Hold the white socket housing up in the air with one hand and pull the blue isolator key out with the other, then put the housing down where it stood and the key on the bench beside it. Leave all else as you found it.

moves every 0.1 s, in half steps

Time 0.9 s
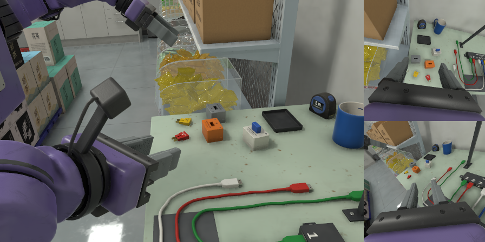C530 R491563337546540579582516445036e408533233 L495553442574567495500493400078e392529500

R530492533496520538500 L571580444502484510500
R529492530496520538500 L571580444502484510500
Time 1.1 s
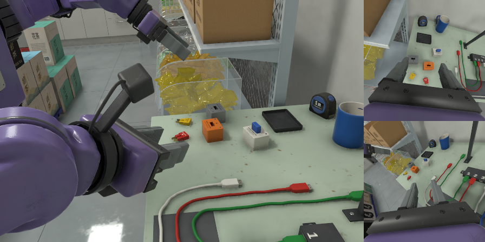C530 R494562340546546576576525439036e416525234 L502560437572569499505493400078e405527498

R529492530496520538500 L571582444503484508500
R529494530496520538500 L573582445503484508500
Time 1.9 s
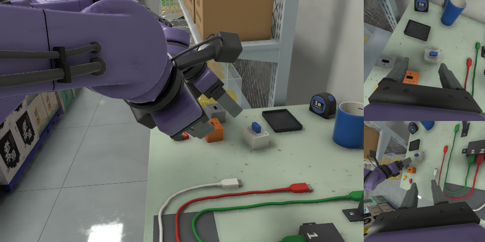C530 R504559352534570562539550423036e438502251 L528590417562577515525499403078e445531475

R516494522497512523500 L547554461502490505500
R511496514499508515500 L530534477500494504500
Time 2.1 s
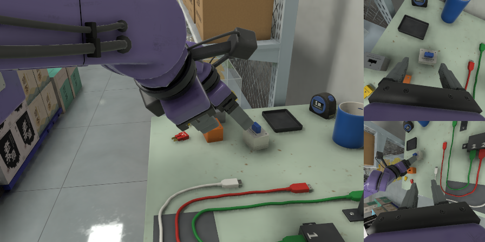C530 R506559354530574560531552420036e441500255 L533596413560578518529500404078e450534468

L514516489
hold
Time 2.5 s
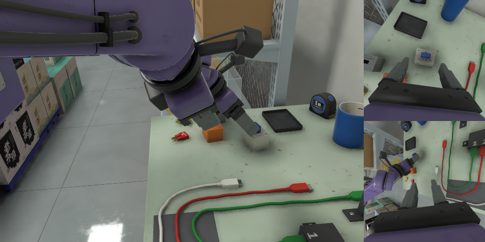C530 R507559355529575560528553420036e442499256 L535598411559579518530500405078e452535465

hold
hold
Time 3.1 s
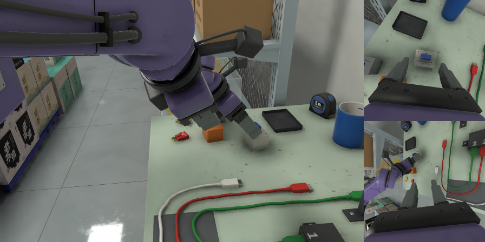C530 R507559355529575560528553420036e442499256 L537601412558579518530500405078e452536464

L541556512
L541556512
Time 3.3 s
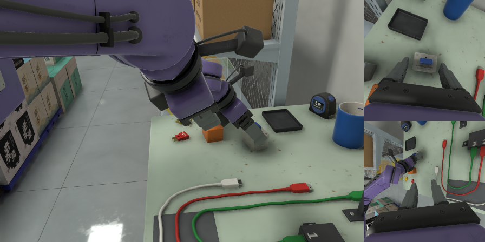C530 R507559355529575560528553420036e442499256 L541607413558579519530500405078e453539462

L529542508
L518526505
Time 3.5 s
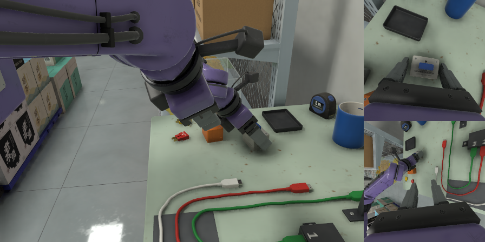C530 R507559355529575560528553420036e442499256 L544611414558579518530500405078e454542459

L508510502
L504504502
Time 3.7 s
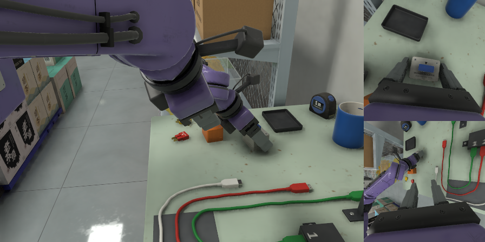C530 R507559355529575560528553420036e442499256 L545611414558579518530500405078e454543459

hold
L500500500500500500460
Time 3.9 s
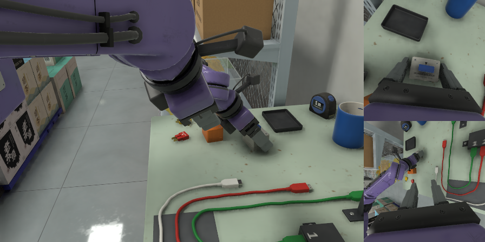C530 R507559355529575560528553420036e442499256 L545612414558579518530500405078e454543459

L500500500500500500460
L500498500500500500460
L500498500501500498490
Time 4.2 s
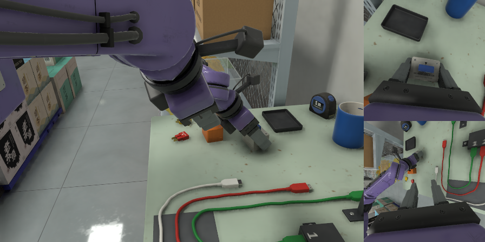C530 R507559355529575560528553420036e442499256 L545612414558579518530500405064e454543459

L500498500501500498490
L498500499500500500490
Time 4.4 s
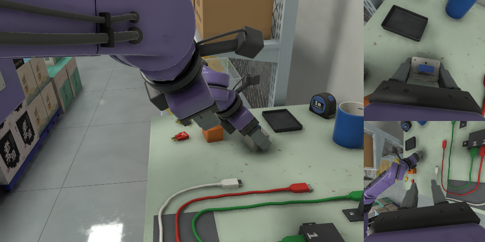C530 R507559355529575560528553420036e442499256 L545612414559579519530500405064e454543459

hold
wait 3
L500488500
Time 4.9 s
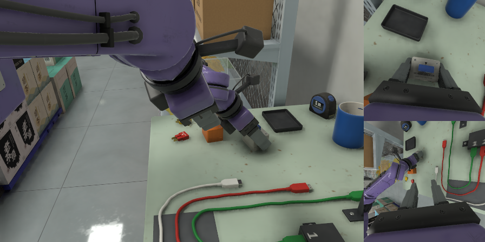C530 R507559355529575560528553420036e442499256 L545612414559579518530500405064e454543459

L500474500
L500446500
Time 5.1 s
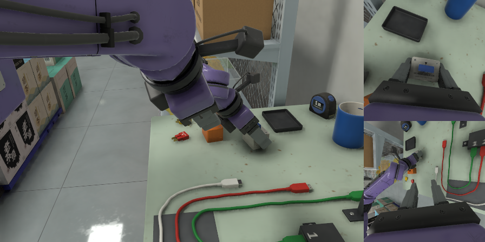C530 R507559355529575560528553420036e442499256 L545610414559579518530500405064e454542459

L498426499501502498500
L496416498506506492500
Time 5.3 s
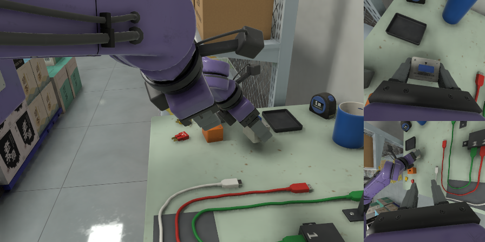C530 R507559355529575560528553420036e442499256 L545605414559579518530500405064e454539460

L495426497509512487500
L493446496514518480500e487482527
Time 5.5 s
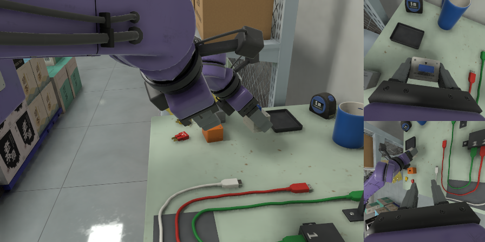C530 R507559355529575560528553420036e442499256 L544596414563576518526502404064e453535462

L491464496516522477500
L489476495518524473500
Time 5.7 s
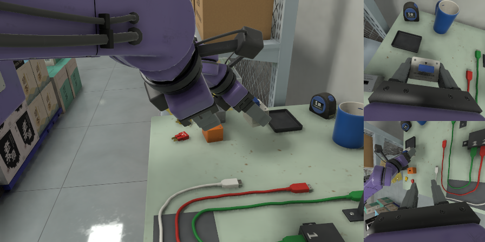C530 R507559355529575560528553420036e442500256 L544592413569570518520505402064e452534465

L488480492519526471500
L488482489519526471500
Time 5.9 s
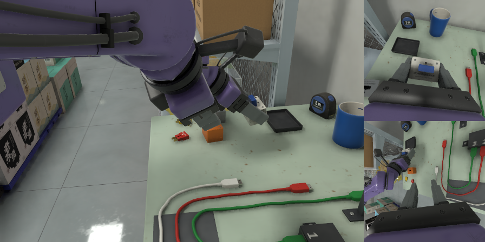C530 R507559355529575560528553420036e442500256 L543590413577563515512509401064e450534468

R501500503499502502500 L488482489519526471500
R505502516499504506500 L486482488519526471500
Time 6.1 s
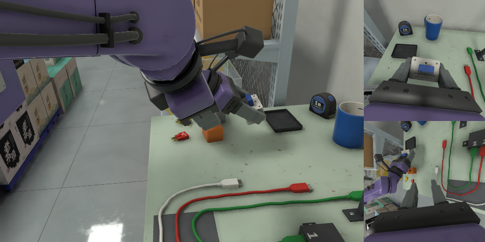C530 R507559355529575560528553420036e442500256 L542589412581556513507513401064e449534470

R511504532499506511500 L485482490519526471500
R524508559497510519500 L485482490519528471500
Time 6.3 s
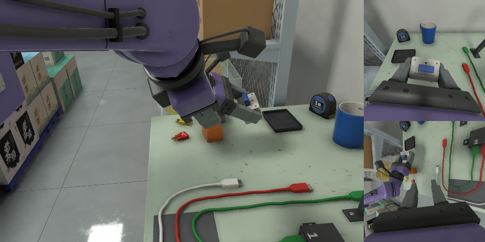C530 R508559358528576559525554419036e444499259 L540587411588546508499520402064e447534472

R534510584495514527500 L487482491519526471500
R541514601496516534500 L486484488519526471500
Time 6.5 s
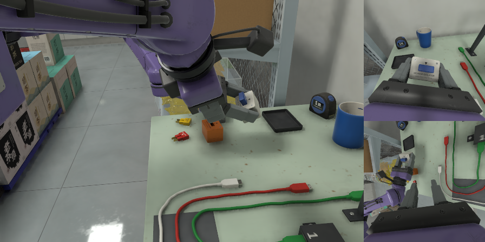C530 R511560365524579557517554418036e450498267 L539585410593537503492527404064e445534474

R543514611497518537500 L486484488517526471500
R542514613497520537500 L484482487517526471500
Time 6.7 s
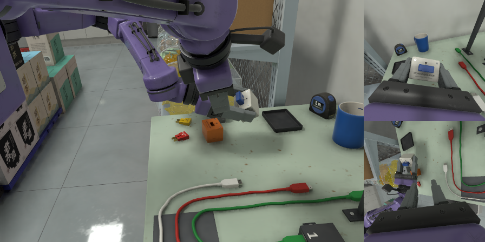C530 R514561372519581555509554417036e457498278 L538584409595531499489532406064e444535476

R542512613497520537500 L482482487519526471500
R539512605496518534500 L481484488518524473500
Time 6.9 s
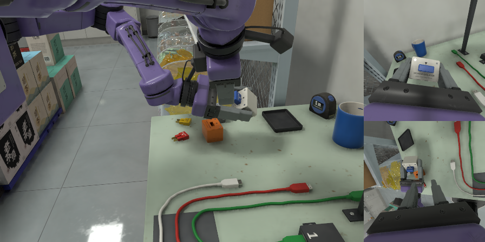C530 R519563385510584553494553416036e462501291 L536582407598520491483540410064e442536477

R534510593498516530500 L485486490516522477500
R522506567498512521500 L490490493511516483500
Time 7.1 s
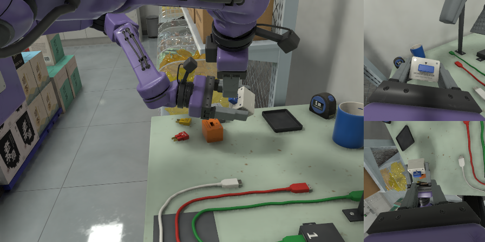C530 R522564394504586551484551415036e465505303 L534581407598513484480546414064e440537479

R514502538499508511500 L494492495505510489500
R506500514500504504500 L496496496503504495500
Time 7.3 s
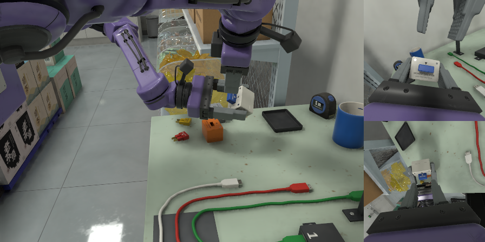C530 R523564399501586550480550416036e466507309 L534580406598510481479549415064e440537480

R503500504
L500498500
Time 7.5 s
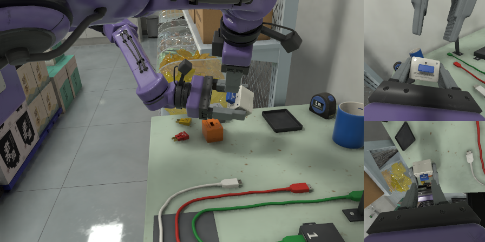C530 R524564399501586551479550416036e466508310 L533580406598509480479550416064e440537480

hold
hold
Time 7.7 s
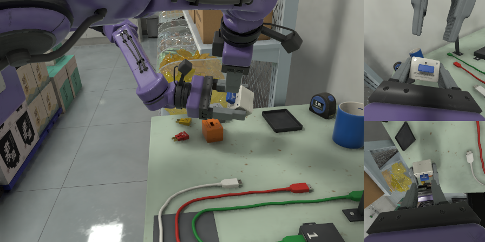C530 R524564399501586551479550416036e466508310 L533580406598509480479550416064e440537480

hold
hold
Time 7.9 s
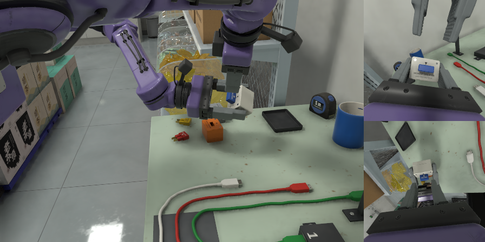C530 R524564399501586551479550416036e466508310 L534580406598509481479550416064e439537480

R499498497
hold
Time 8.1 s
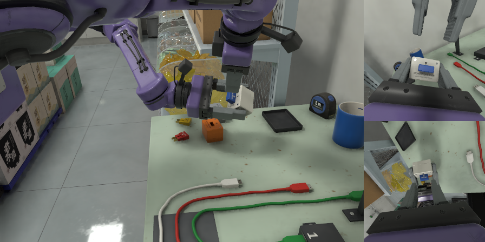C530 R524564399501586551479550416036e466508310 L534580406598509481479550416064e439537480

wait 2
R501504503
R501512507
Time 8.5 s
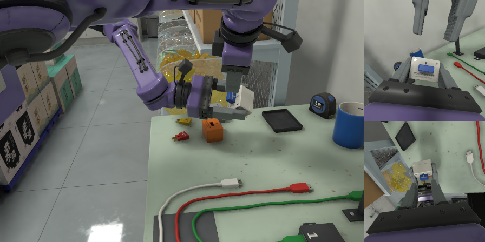C530 R524564399501586551479550416036e466508310 L534580406598509481479550416064e439537480

R499524515
R498534521
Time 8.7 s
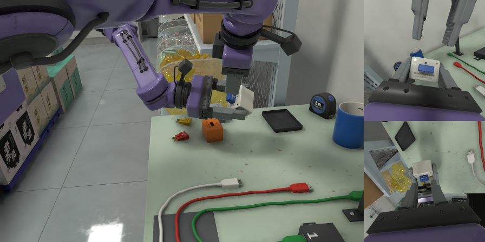C530 R524565400501586551479550416036e466509311 L534580406598509481479550416064e440537480

R499538524
R500538522
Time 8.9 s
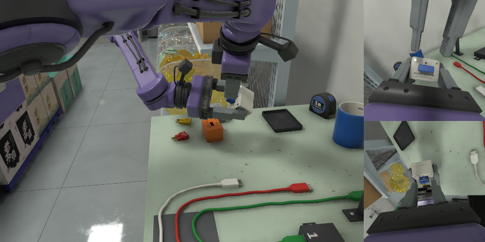C530 R524570402501586551479550416036e467511313 L534580406598509481479550416064e440537480

R500532518
R499528515
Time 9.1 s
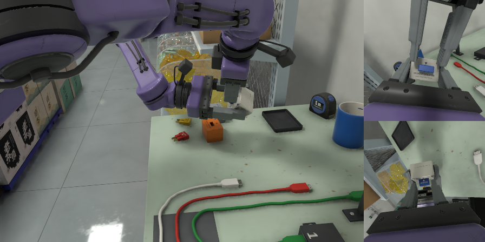C530 R524572404500586551479550416036e467513315 L534580406598509481479550416064e440537480

R499518511
R499512506
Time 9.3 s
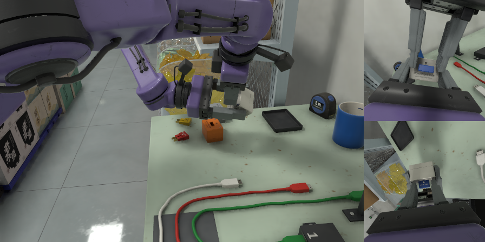C530 R524575405501586551479550416036e467514317 L534580406598509481479550416064e440537480

hold
hold
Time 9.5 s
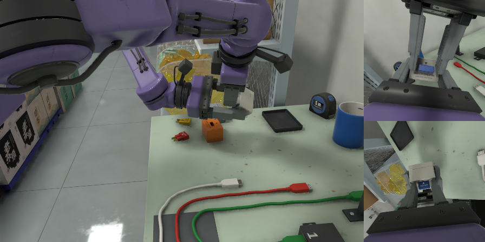C530 R524576406501586551479550416036e467515317 L534580406598509481479550416064e440537480

hold
R500498500500500500464
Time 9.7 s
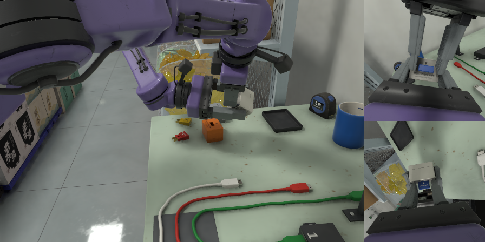C530 R524576406501586551479550416036e467515317 L534580406598509481479550416064e440537480

hold
hold
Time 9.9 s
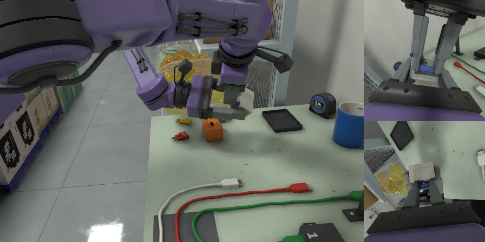C530 R524576406501586551479550416027e467515317 L534580406598509481479550416064e440537480

hold
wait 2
R496498498e500490500
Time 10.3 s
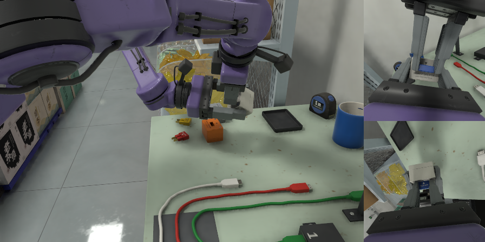C530 R524576406501586551479550416027e467515317 L534580406598509481479550416064e440537480

R494496499 Le497506501
R488492496
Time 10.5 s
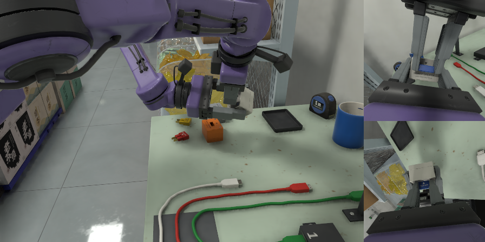C530 R524575406501586551479550416027e467514317 L533580406598509480479550416064e439537480

R483488498
R479484496
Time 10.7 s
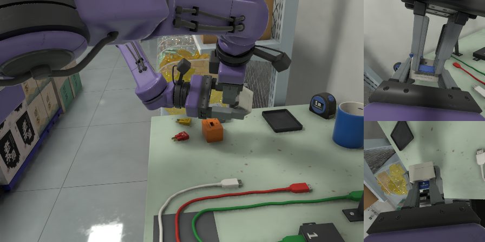C530 R523575405502586551479550416027e467512316 L533579406598508480479550416064e439538480

R475482496
R472478497
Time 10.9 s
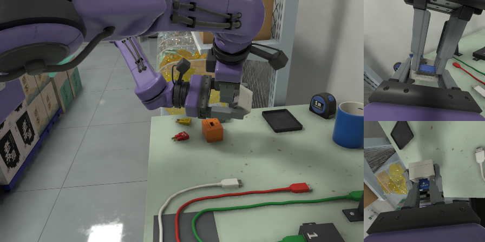C530 R521573405502586551479550416027e467511314 L533580406598509481479550416064e439538480

R473478495 L507506504
R476480495
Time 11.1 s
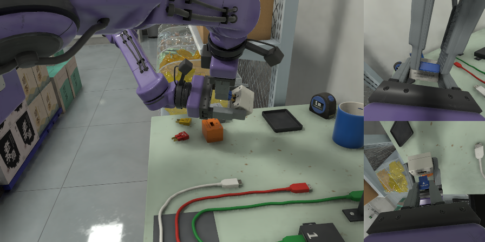C530 R519572405501586551479550416027e466509313 L534580406598509481479550416064e439538480

R476482495
R479484496
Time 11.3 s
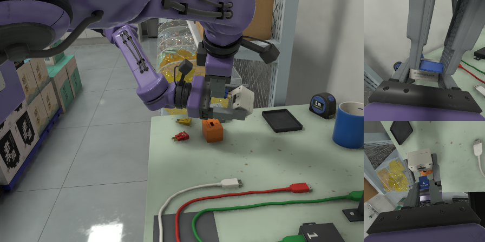C530 R516570404501586551479550416027e466507311 L534580406598509481479550416064e439538480

R486488497
R492494498
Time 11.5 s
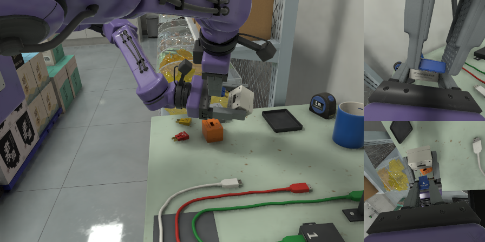C530 R515569404501586551479550416027e466506310 L533580406598509481479550416064e439538480

hold
hold
R500492487
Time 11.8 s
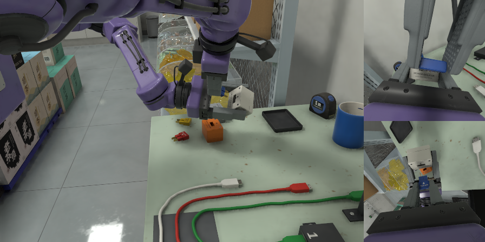C530 R515569404501586551479550416027e466505310 L534580406598509481479550416064e439538480

R500482469
R502464438501498498500
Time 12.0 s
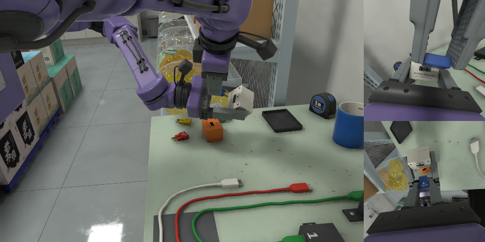C530 R515567402501586551479550416027e465504307 L534580406598509481479550416064e439538480

R504452417499496497500 L500500500
R505450406497490492500 L504502502497496505500
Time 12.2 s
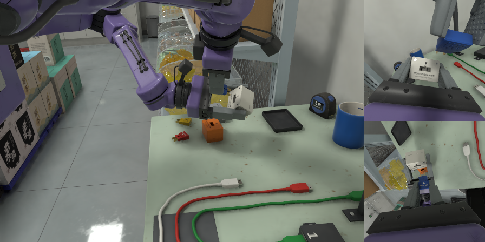C530 R515565397501586551480550416027e464502301 L534580406598509481479550416064e439538480

R506458411494482486500 L507506504492490512500
R513482435493476479500 L512510508487482518500
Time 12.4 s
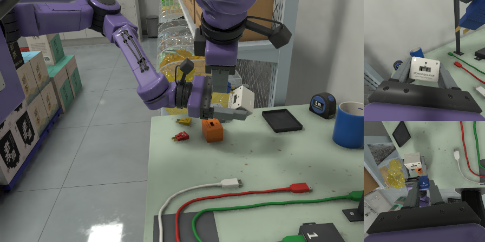C530 R516559386503587550486550414027e462499294 L534581406598511483479547414064e440538480

R519506458494474477500 L514516512483476525500
R522528478494474477500 L517520511481474529500
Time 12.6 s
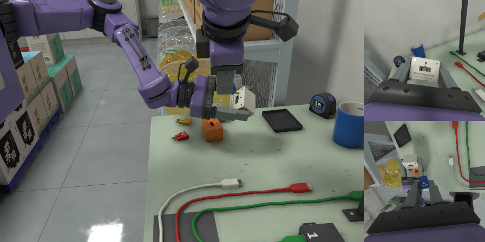C530 R517559382505587549497549413027e462499291 L535582407598518489482541411064e441537478

R524538488495474475500 L518520513480474530500
R524542492493474474500 L516520513482472531500
